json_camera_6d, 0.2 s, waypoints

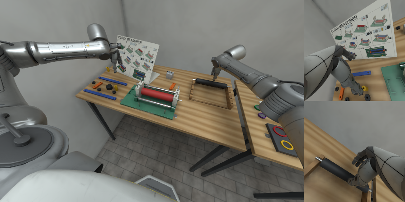R 455 -183 771, 0 68 73, 35 -68 64, 49, tips 13 18 134, 25 84 135, 7 84 135, -11 85 131. L -223 -231 694, 1 68 73, 0 73 -68, 101, tips 9 8 133, 25 -107 136, 7 -111 135, -11 -44 71. Base. Camera 540, 0 -68 -73
{"right": {"position": [0.455, -0.183, 0.771], "rotation": [-0.936, -0.257, 0.241, 0.352, -0.683, 0.640], "gripper": 0.049, "thumb": [0.013, 0.018, 0.134], "index": [0.025, 0.084, 0.135], "middle": [0.007, 0.084, 0.135], "ring": [-0.011, 0.085, 0.131]}, "left": {"position": [-0.223, -0.231, 0.694], "rotation": [1.000, -0.007, -0.012, -0.003, 0.733, -0.681], "gripper": 0.101, "thumb": [0.009, 0.008, 0.133], "index": [0.025, -0.107, 0.136], "middle": [0.007, -0.111, 0.135], "ring": [-0.011, -0.044, 0.071]}, "base": [0.000, 0.000, 0.000]}

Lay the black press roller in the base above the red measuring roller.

{"right": {"position": [0.454, -0.183, 0.772], "rotation": [-0.937, -0.253, 0.243, 0.350, -0.687, 0.637], "gripper": 0.050, "thumb": [0.013, 0.018, 0.134], "index": [0.025, 0.084, 0.136], "middle": [0.007, 0.084, 0.136], "ring": [-0.011, 0.084, 0.131]}, "left": {"position": [-0.255, -0.244, 0.709], "rotation": [0.998, -0.052, 0.041, 0.066, 0.736, -0.673], "gripper": 0.101, "thumb": [0.008, 0.009, 0.134], "index": [0.026, -0.111, 0.135], "middle": [0.007, -0.111, 0.135], "ring": [-0.011, -0.044, 0.071]}, "base": [0.000, 0.000, 0.000]}
